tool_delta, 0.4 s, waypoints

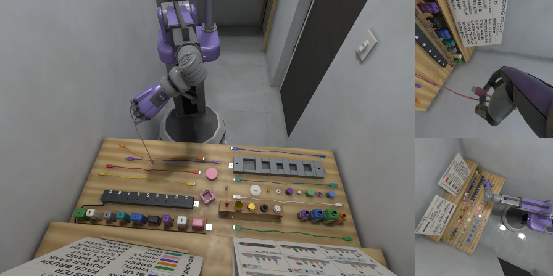R -232 496 431, -74 59 34, -41 0 -91, 0, tips 18 34 104, 19 62 105, 7 32 70, -8 28 64, -17 31 56. Base. Camera 891, -2 83 55, 100 2 0

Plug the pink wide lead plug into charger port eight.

R551504512500500500501t499504497i501492496m500500501r500500499l500500501 B500500500
